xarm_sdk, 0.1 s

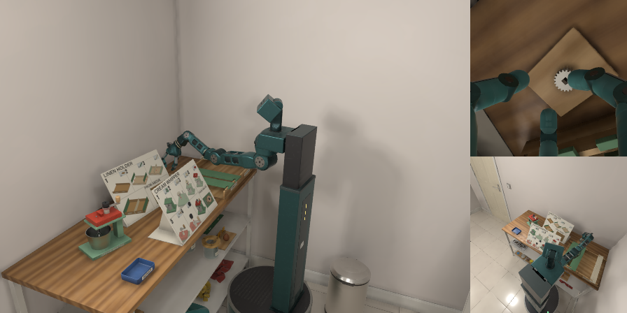R 766 5 922, 20 14 -97, -78 -58 -24, 44, tips 0 -30 152, 26 15 153, -26 15 153. Base. Camera -716 1635 1861, 48 -80 -37, -85 -52 2
arm.set_servo_cartesian([765.6, 4.5, 921.6, -166.0, -0.2, -53.5])
arm.set_gripper_position(253)
arm.move_thumb(0.0, -30.3, 152.4)
arm.move_index(26.2, 15.1, 152.6)
arm.move_middle(-26.3, 15.2, 152.6)
base.move(0.0, 0.0, 0.0)

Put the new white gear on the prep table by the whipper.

arm.set_servo_cartesian([764.8, 4.0, 917.4, -166.0, -0.3, -53.5])
arm.set_gripper_position(255)
arm.move_thumb(0.0, -30.1, 152.8)
arm.move_index(26.7, 14.9, 152.7)
arm.move_middle(-26.8, 14.9, 152.6)
